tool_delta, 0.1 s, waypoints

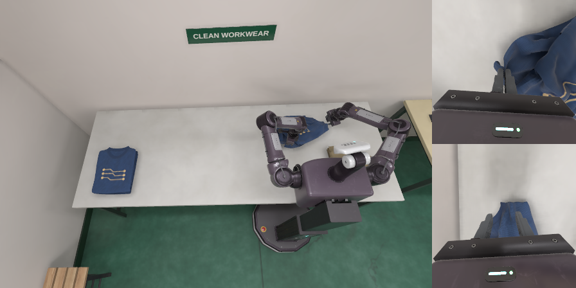R 769 1455 886, 9 93 36, 28 33 -90, 46. L 453 1474 714, -1 100 -1, 33 1 94, 3. Base. Camera 1554, -4 90 44, 100 4 0

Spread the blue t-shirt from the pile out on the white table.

R496501448491496506501 L500500500500500500501 B500500500
